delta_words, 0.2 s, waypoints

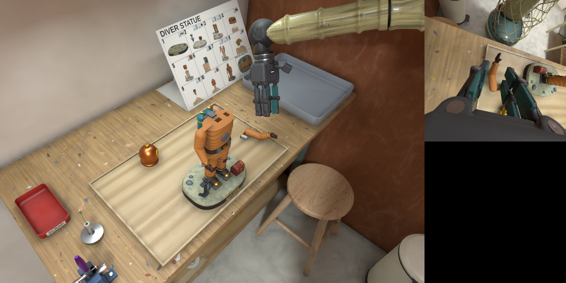R 197 609 724, 13 85 -51, -74 -26 -62, 34. Base. Camera 725, 2 73 69, 100 -3 0

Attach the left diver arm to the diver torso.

R right 1 down 8 near 4 tipnear 1 ccw 1 tipright 1 B500500500
